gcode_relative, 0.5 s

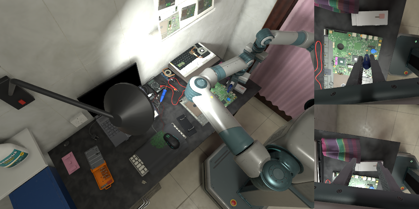R 497 -348 146, 0 0 -100, -100 1 0, 61. L 473 -161 122, 0 0 -100, -96 -27 0, 20. Base. Camera 252 577 1131, 39 -27 -88, -65 -76 -5

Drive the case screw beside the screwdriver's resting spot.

T2 G91 G1 X1.6 Y2.8 Z-0.3 A0.1 B-0.2 C60.4 S0.0
